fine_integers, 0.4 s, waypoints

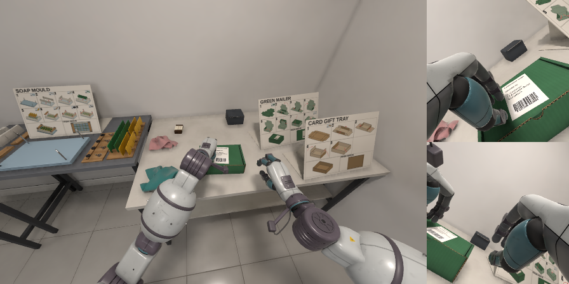R 592 -171 936, 75 18 -64, 62 16 77, 17, tips 21 39 153, 29 77 154, 6 77 155. L 703 48 880, 39 -3 -92, -92 6 -39, 19, tips 21 -38 153, 29 -77 155, 5 -78 154. Base. Head 4 42. Camera 216 6 1408, 74 5 -67, 7 -100 0
59155,-17072,93580,15095,19298,8925,1747,2126,3895,15328,2948,7666,15446,571,7698,15450,70332,4780,87994,-19388,20802,-4222,1918,2148,-3788,15349,2940,-7689,15485,541,-7802,15444,0,0,0,687,7316

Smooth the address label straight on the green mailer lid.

59155,-17077,93562,15097,19300,8927,1774,2123,3822,15344,2955,7676,15475,569,7695,15454,70493,3663,87794,-19388,20803,-4224,1896,2132,-3776,15339,2940,-7706,15490,539,-7867,15443,-4,0,0,693,7319
